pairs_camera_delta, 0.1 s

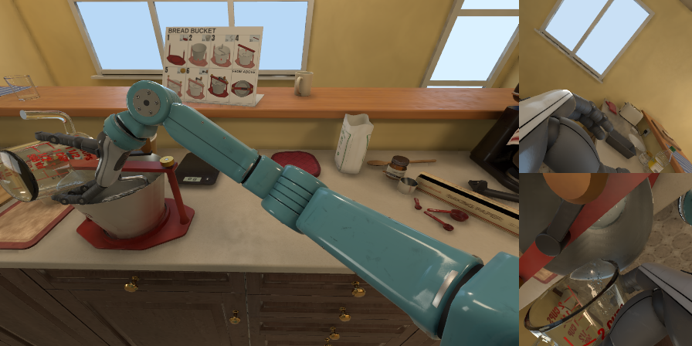R -364 -10 372, -99 5 -12, 1 94 34, 96, tips 15 -9 124, 20 106 124, 4 98 126. L -589 7 120, -44 -38 81, 89 -26 37, 50, tips 15 -14 124, 24 -79 125, 6 -79 125. Base. Head -27 35. Camera 454, 0 -82 -57

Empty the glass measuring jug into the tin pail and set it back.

R: position x=+1 y=+0 z=-1 rotation rx=+0.2 ry=+0.0 rz=+0.0 grip=-16 thumb thumb_x=+1 thumb_y=+43 thumb_z=+2 index index_x=-1 index_y=-29 index_z=+6 middle middle_x=+0 middle_y=-17 middle_z=-1 | L: position x=+0 y=+0 z=+0 grip=+1 thumb thumb_x=+0 thumb_y=+0 thumb_z=+0 index index_x=+0 index_y=+0 index_z=+0 middle middle_x=+0 middle_y=+0 middle_z=+0 | base forward=+0 left=+0 turn_left=+0.0 | head pan=+0.1 tilt=+0.1
